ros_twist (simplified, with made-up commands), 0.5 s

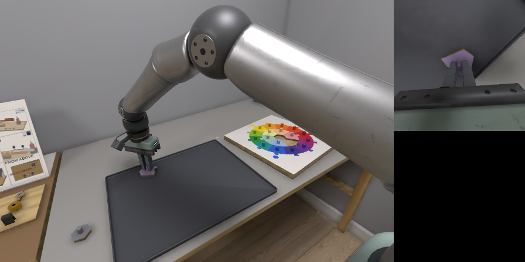R 650 258 29, 0 0 -100, 75 66 0, 11. Base. Camera 95 323 437, 79 -39 -47, -47 -88 -7

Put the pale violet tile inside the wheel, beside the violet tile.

twist: {linear: {x: -0.008, y: -0.025, z: 0.052}, angular: {x: 0.00, y: 0.00, z: -0.03}}
gripper: {position: 0.000}
cmd_vel: {linear: {x: 0.000, y: 0.000}, angular: {z: 0.000}}
